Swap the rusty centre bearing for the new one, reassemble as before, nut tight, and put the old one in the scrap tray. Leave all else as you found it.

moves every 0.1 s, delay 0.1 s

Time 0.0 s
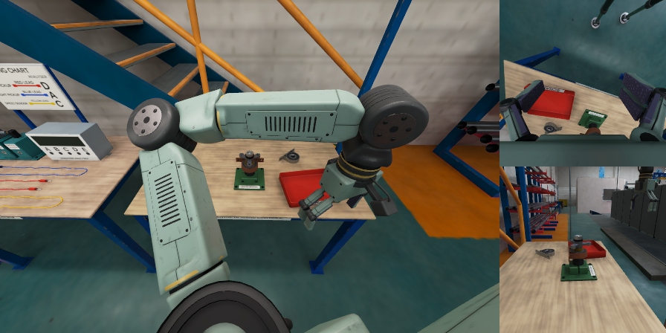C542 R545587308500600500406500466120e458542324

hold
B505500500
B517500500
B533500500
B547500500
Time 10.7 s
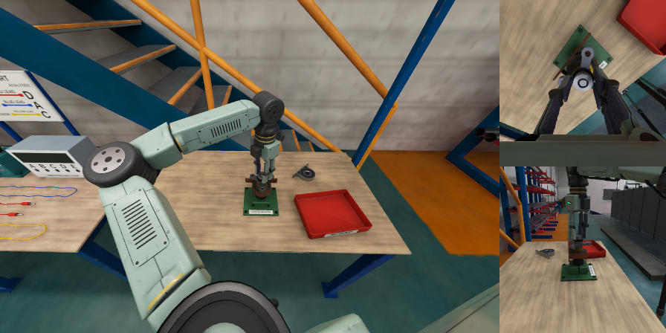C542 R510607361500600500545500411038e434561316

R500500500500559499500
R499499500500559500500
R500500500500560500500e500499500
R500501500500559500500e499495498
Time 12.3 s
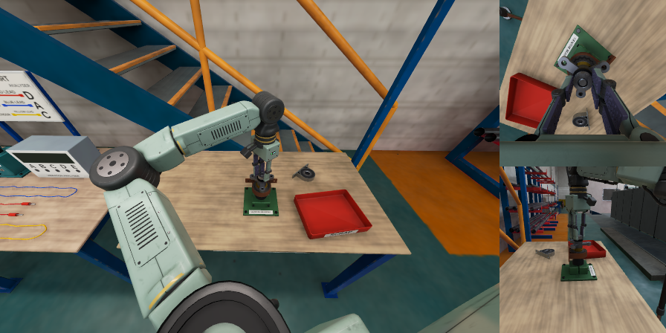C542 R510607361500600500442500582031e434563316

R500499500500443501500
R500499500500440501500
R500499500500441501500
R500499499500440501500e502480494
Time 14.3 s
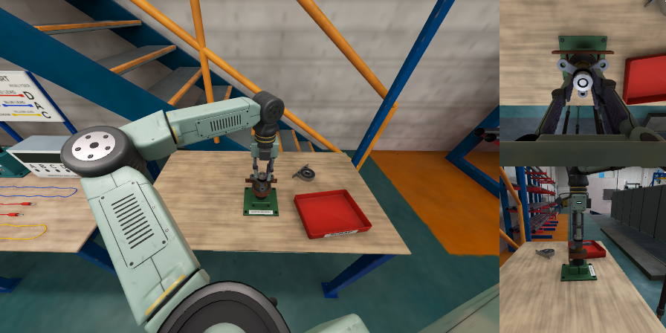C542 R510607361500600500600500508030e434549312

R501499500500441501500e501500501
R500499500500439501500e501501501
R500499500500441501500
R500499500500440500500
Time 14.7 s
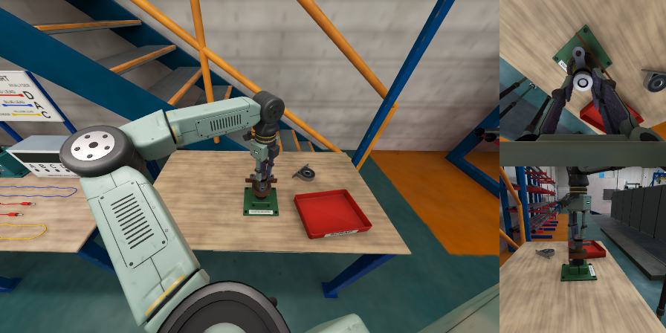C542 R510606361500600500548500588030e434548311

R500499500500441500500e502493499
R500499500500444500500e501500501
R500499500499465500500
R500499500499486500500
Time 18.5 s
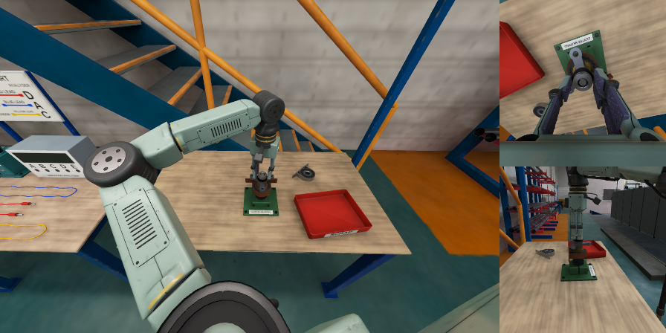C542 R510606361500600500414500551038e434561316

R500500500500537500500
R500500500500511500500
R500500500500479500500
R500500500500454500500
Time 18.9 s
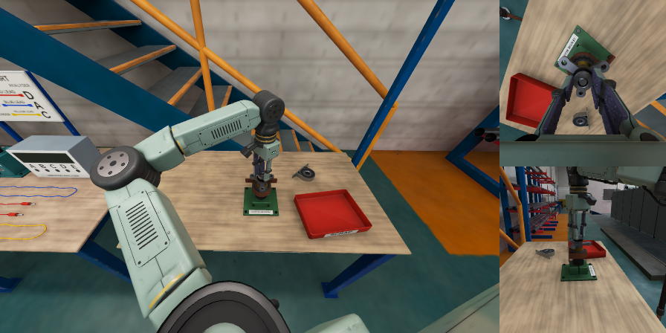C542 R510606361500600500442500582031e434563316

R500500500500442500500
R500500500500441500500
R500500500500440500500
R500500500500440500500
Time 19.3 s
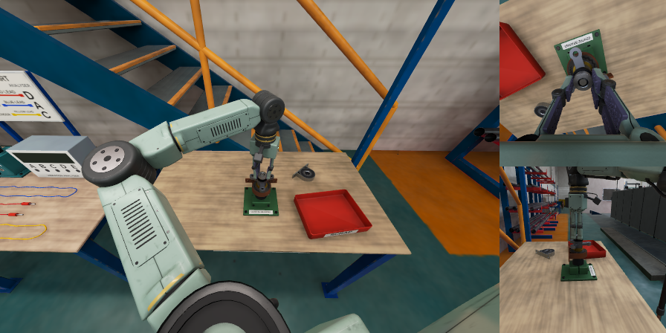C542 R510606361500600500402500522030e434558315

R500500499500440500500e502480494
R500500499499440500500
R500500499499439500500
R500500499500440500500e501494498
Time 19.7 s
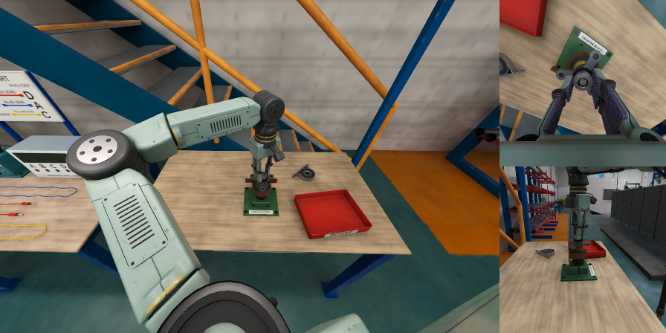C542 R510606361500600500427500432030e434549312

R500500499500440501500
R501500499499440500500e501501501
R501500499500440500500e500503501
R501500499500440500500e500502501
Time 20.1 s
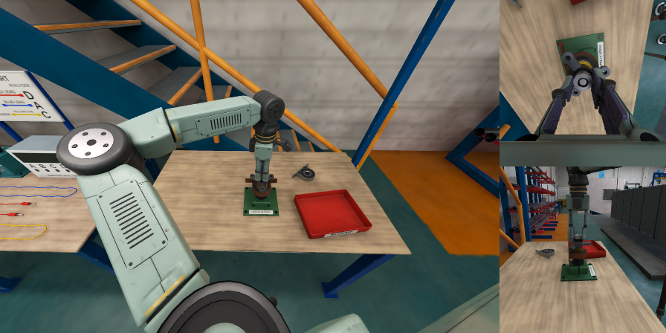C542 R510606361500600500504500400030e434548311

R501500500499440500500e500501501
R501500500500440500500e501497500
R501500500500439500500e500504502
R501500500500440500500
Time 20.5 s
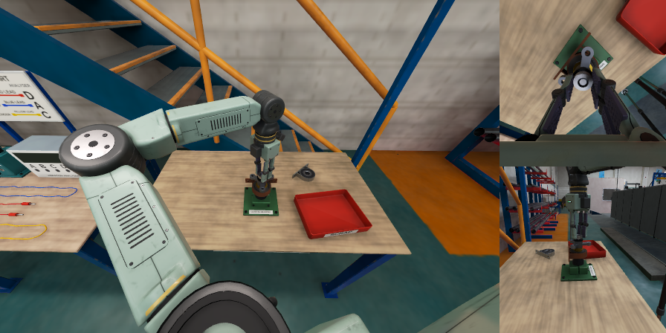C542 R510606361500600500571500430030e435548311

R501500500500440500500e500503501
R501500500500441500500e500502501
R501500500500441500500e500502501
R501500500500440500500e500502501
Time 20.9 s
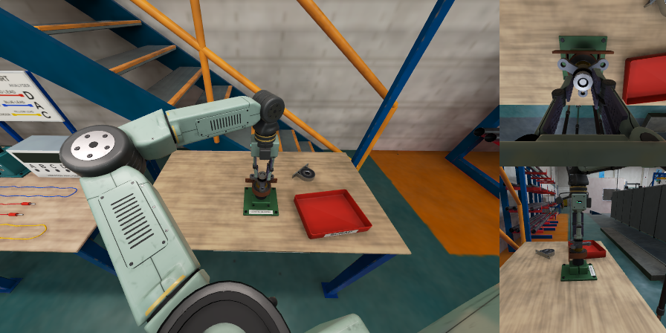C542 R510606361500600500600500509030e434548312

R501499501500440500500e501498500
R501499501500440500500e501500501
R500498501500440501500e501496499
R500497501500440501500
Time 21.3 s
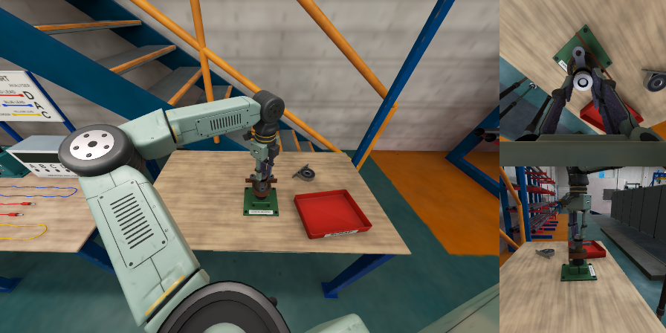C542 R510606361500600500548500588030e434548311

R500497500500441501500e503487496
R500497500500444500500e502496500
R500497500500464500500
hold
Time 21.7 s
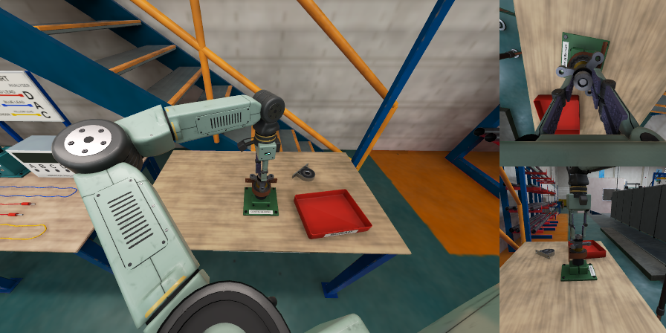C542 R510606361500600500477500597030e435545310

hold
hold
R500498500500500500510
R500500500500505500507
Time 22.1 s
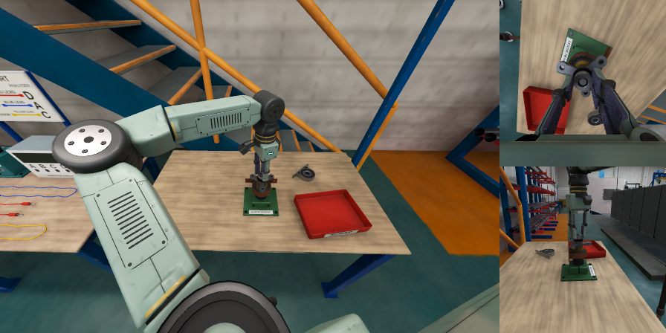C542 R510606361500600500466500594030e435545310

R500501500499525500500
R500502500499546500500e498518507
R500501500500557500500
R500500500500559500500
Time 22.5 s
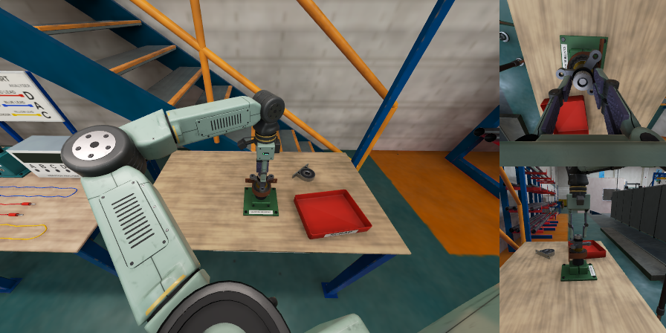C542 R510606361500600500510500600038e434549312

R499500500500559500500
R500500500500560500500e499519506
R500501500500560500500
R500501500500560500500
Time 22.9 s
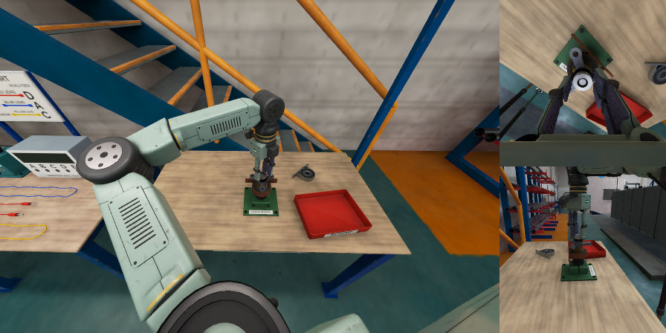C542 R510606361500600500587500549038e434558315

R500500500500560500500e500503501
R500500500500559499500e500498499
R500500500500559499500
R500500500500560500500e499502500
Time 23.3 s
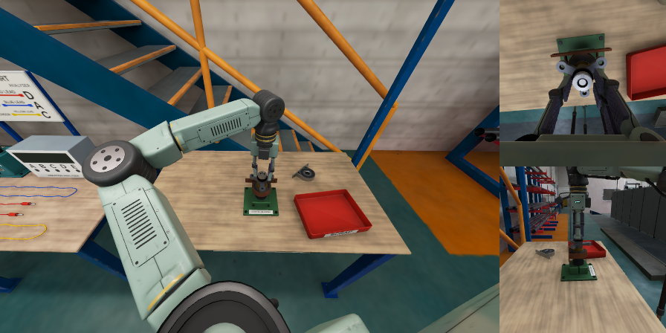C542 R510606361500600500594500466038e433560315

R500500500500560500500e501496500
R500500500500559500500
R500500500500559499500e499503500
R500500500500560499500e500498499
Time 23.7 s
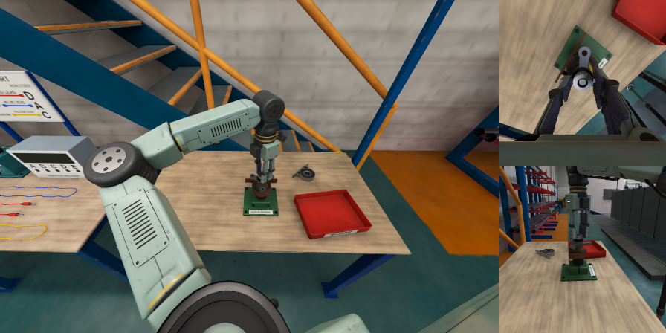C542 R510606361500600500535500406038e434560315

R500499500500559500500
R500500500500560500500e500499500
R500501500500559500500e500496499
R500500500500559500500
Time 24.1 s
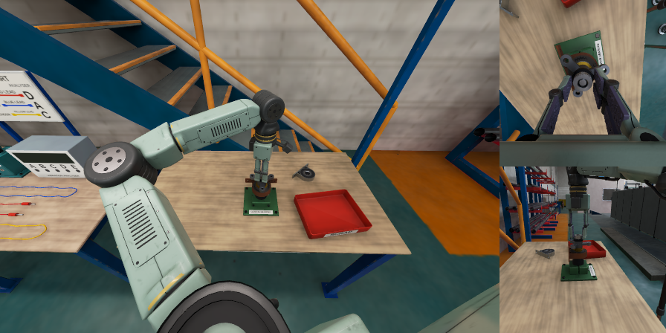C542 R510606361500600500461500408038e434560315

R501500500500559500500e500503501
R500500500500559499500e500497499
R499500500500559500500
R500500500500559500500e500500500
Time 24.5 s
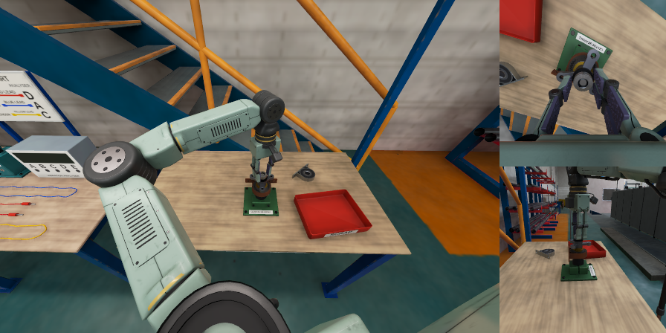C542 R510606361500600500402500479038e433560315

R501500500500560500500e500497499
R500499500500560500500
R500500500500560500500
R500501500500556500484
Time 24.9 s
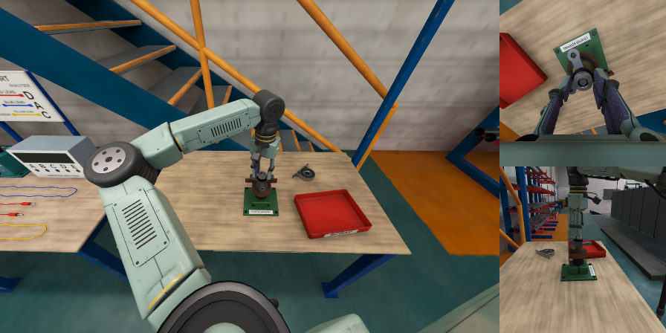C542 R510606361500600500421500561038e434561316

R500500500500535500500
R500500500500510500500
R500500500500479500500
R500500500500455500500
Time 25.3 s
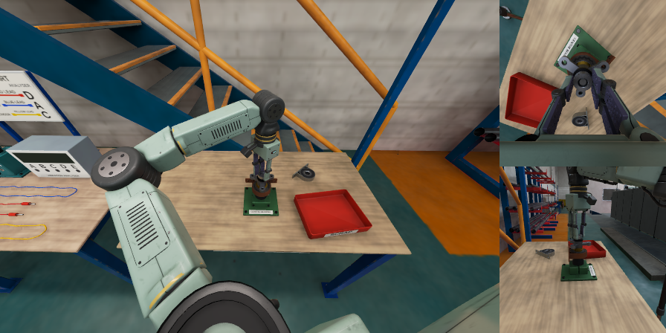C542 R510606361500600500434500575031e434563316

R500500500500442500500
R500500500500440500500
R500500500500441500500
R500500500500440500500
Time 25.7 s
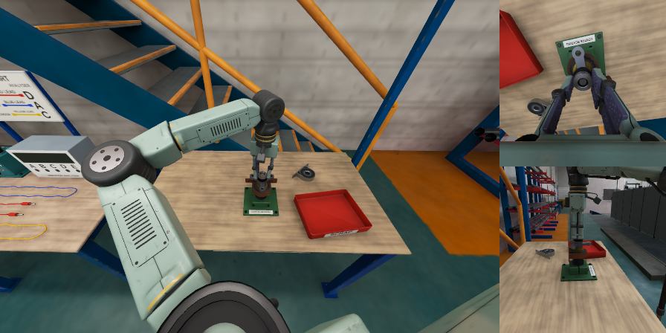C542 R510606361500600500401500511031e434559315

R500500500500440500500e502480494
R500500500500439500500
R500500499500440500500
R500500499499441500500e502491498
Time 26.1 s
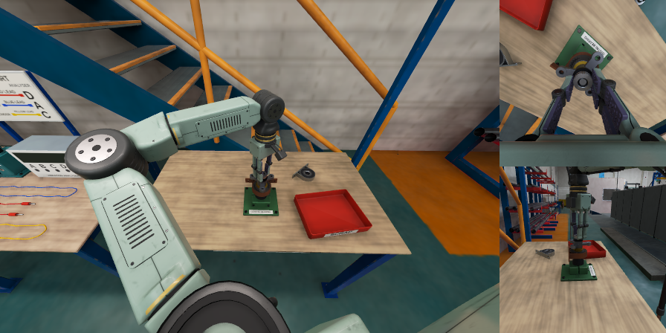C542 R510606361500600500427500431031e434551312

R500500500499441500500e501498500
R501500500500440500500e501498500
R501500500500440500500e500502501
R501500500500440500500
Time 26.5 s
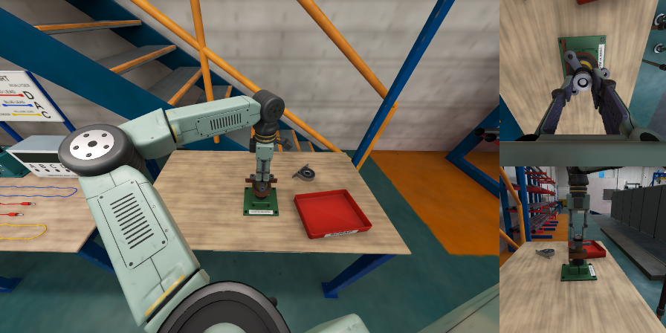C542 R510606361500600500515500401030e434548312

R501500500500440500500e500503501
R501500500500441500500
R501500500500439500500e500504502
R501500500500441500500e500502501
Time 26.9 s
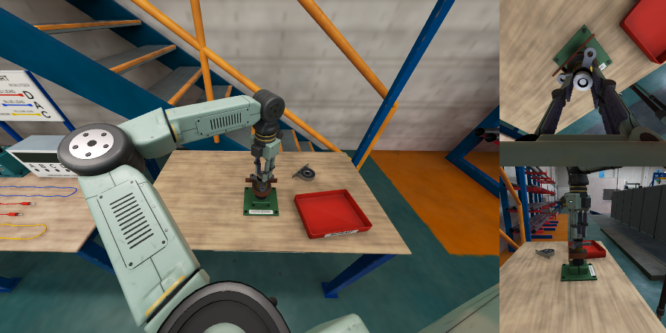C542 R510606361500600500579500438030e435548311

R501500500500441500500e500502501
R501500500500441500500e500501501
R500500500500441500500e501498500
R500500500500439500500e500502501
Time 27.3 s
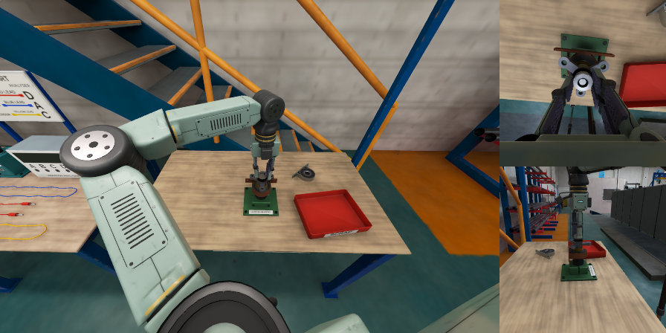C542 R510606361500600500595500530030e434548311

R500499500500440500500
R500498501500440500500e500502501
R500497500500441500500e501500501
R500498500500439500500
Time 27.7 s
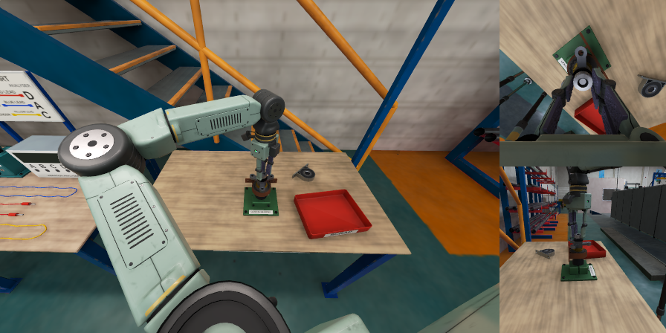C542 R510605361500600500540500592030e434549312

R500498500500439500500
R500499500500444500500
R500500500499465500500e503491497
R500500500499486500500
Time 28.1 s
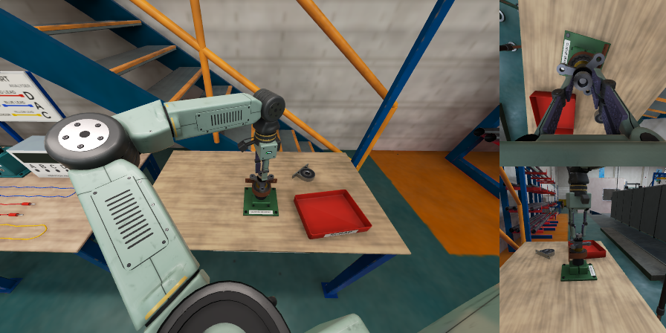C542 R510605361500600500470500596030e436542309

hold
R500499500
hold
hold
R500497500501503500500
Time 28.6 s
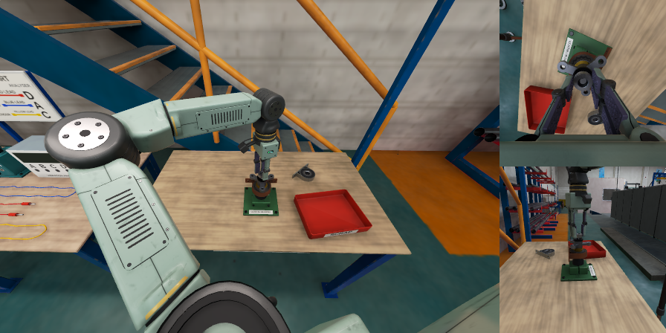C542 R510605361500600499466501594030e436542309

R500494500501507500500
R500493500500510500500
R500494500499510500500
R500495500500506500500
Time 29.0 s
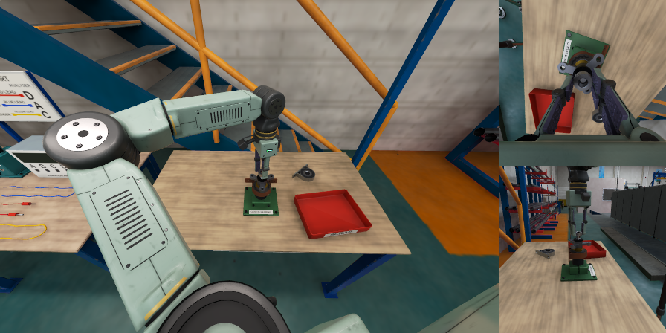C542 R510603361500600500476500597031e436541309

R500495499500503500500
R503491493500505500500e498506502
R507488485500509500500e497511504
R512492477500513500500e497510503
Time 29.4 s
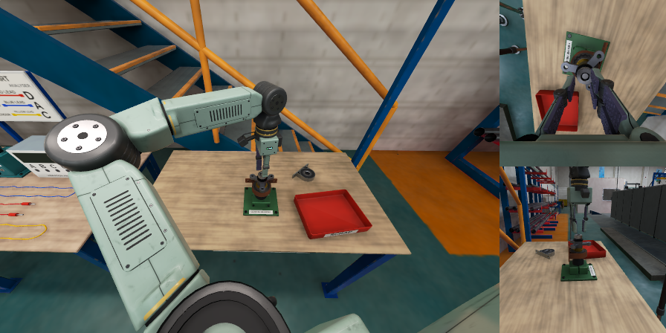C542 R511599358500600500486500599021e435544310

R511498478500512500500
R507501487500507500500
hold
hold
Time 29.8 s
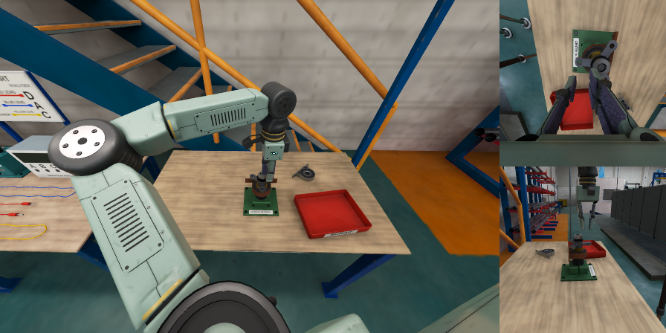C542 R514599352500600500497500600022e435545310

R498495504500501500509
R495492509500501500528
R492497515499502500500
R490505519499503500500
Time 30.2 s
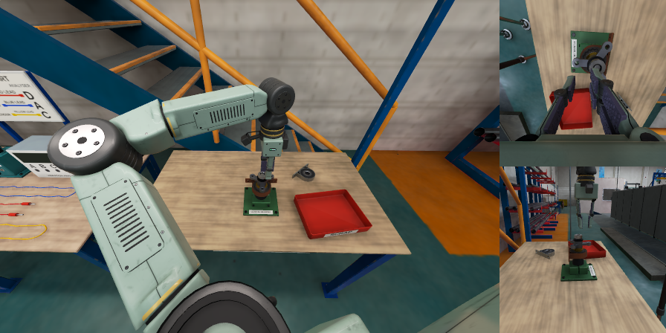C542 R512597356500600500498500600033e435545310

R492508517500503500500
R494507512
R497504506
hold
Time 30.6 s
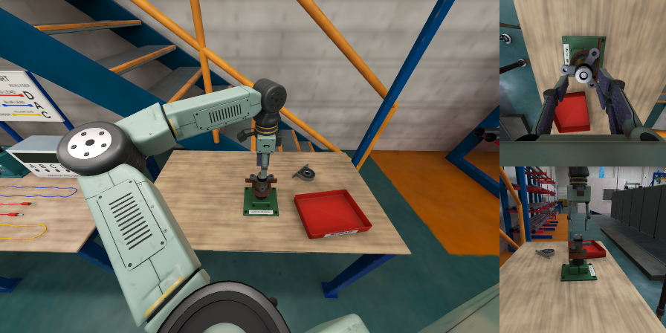C542 R510599361500600500501500600050e435547311

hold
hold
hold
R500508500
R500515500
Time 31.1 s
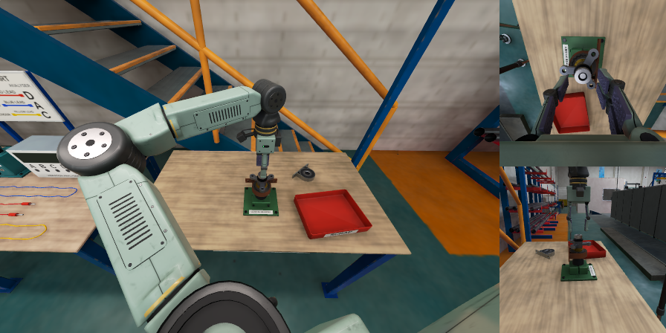C542 R510600361500600500501500600050e435547311

R500516500
R500511500500501500472
R500507500
hold
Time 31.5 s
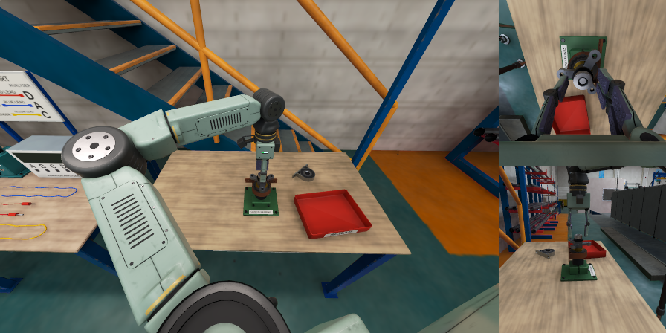C542 R510605361500600500502500600047e434549312

hold
hold
hold
hold
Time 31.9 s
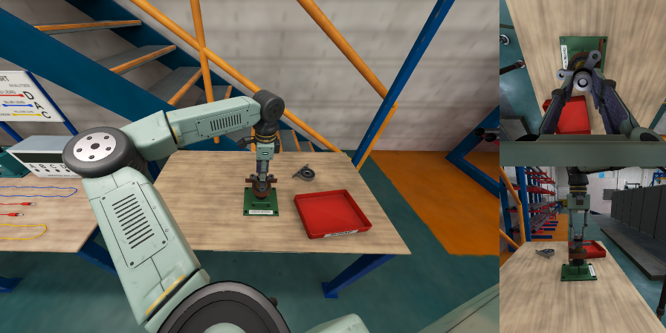C542 R510606361500600500502500600031e434550312

hold
R500493500
R500487500
R500485500
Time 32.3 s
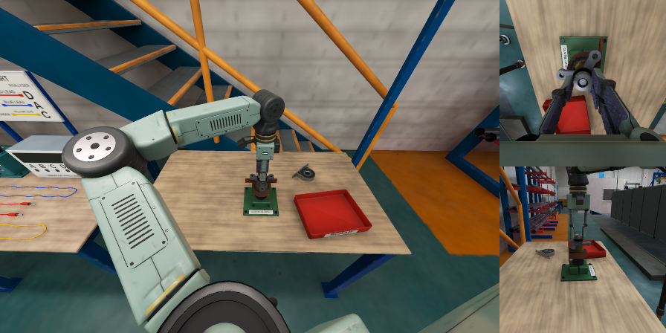C542 R510606361500600499502501600030e434549312

R501482499
R504480492501503501500
R508487483500507501500e501496499
R515495469500513500500
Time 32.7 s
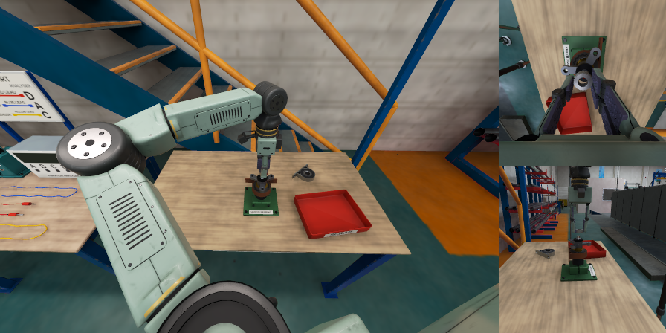C542 R511599358499600500506500600030e435546311

R520505458499517500500
R523518454499519500500
R522528458499517500500
R519537462499516499500e502518510
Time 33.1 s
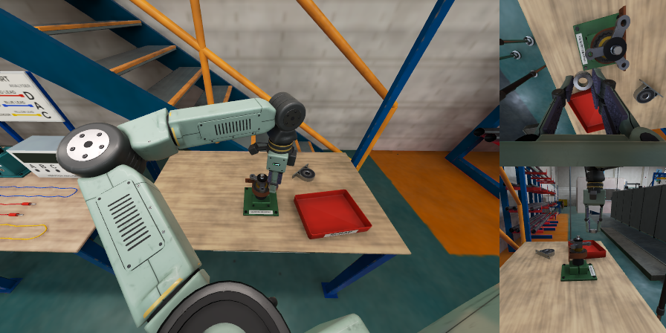C542 R520605340499600500531500595030e435548312

R516542466499514499500e503520511
R514548472500511499500e504522512
R511551478500509500500e506522513
R508549484500507500500e505522512
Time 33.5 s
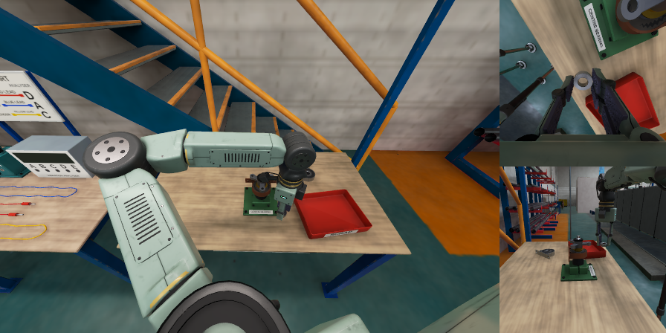C542 R526622329500600500545500589030e436554316

R505544490500504500500
R503537494500502499500
R501530497
R500522499
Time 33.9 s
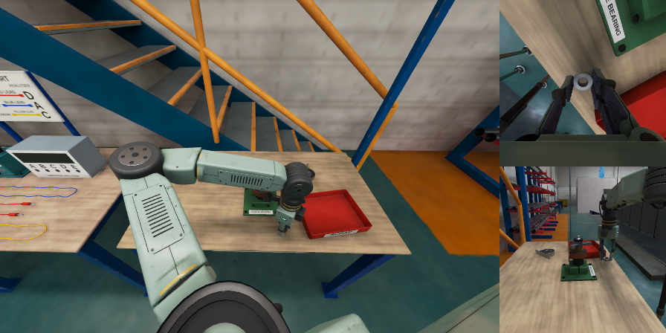C542 R528642325500600500551500586030e439565321

R500514500
R500507500
R500504500
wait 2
R500500500
hold
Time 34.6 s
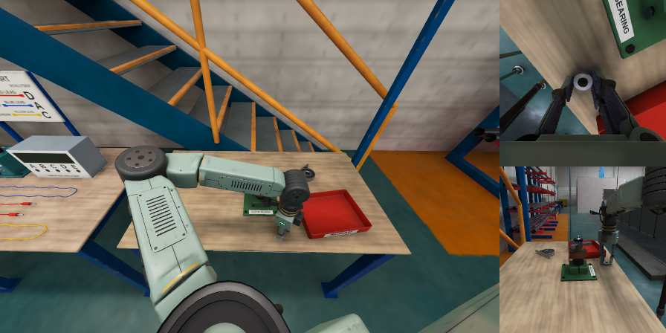C542 R528645325500600500551500586030e439566321

hold
hold
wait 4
R500500500500500500510
R500500500500500500508
